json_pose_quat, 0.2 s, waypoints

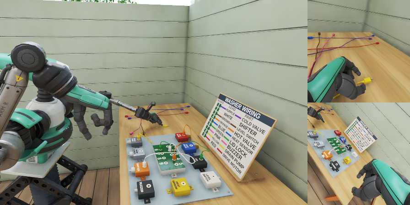R 417 -388 378, 1 0 -100, 85 52 1, 15, tips 15 26 125, 15 68 125, 7 44 74, -10 40 66, -21 39 59. L 628 393 38, 70 2 -71, 2 -100 0, 15, tips 15 -26 124, 15 -68 126, 7 -44 74, -10 -40 66, -22 -39 59. Base. Camera 557 -797 594, 1 95 -32, 100 -2 0
{"right": {"position": [0.417, -0.388, 0.378], "rotation": [0.004, 0.488, 0.873, 0.003], "gripper": 0.015, "thumb": [0.015, 0.026, 0.125], "index": [0.015, 0.068, 0.125], "middle": [0.007, 0.044, 0.074], "ring": [-0.010, 0.040, 0.066], "little": [-0.021, 0.039, 0.059]}, "left": {"position": [0.628, 0.393, 0.038], "rotation": [0.005, -0.924, -0.007, -0.381], "gripper": 0.015, "thumb": [0.015, -0.026, 0.124], "index": [0.015, -0.068, 0.126], "middle": [0.007, -0.044, 0.074], "ring": [-0.010, -0.040, 0.066], "little": [-0.022, -0.039, 0.059]}, "base": [0.000, 0.000, 0.000]}

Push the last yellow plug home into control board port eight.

{"right": {"position": [0.416, -0.388, 0.377], "rotation": [0.001, 0.493, 0.870, 0.001], "middle": [0.006, 0.044, 0.074]}, "left": {"position": [0.648, 0.393, 0.028], "rotation": [0.008, -0.925, -0.013, -0.379], "thumb": [0.015, -0.024, 0.124], "little": [-0.021, -0.039, 0.058]}}
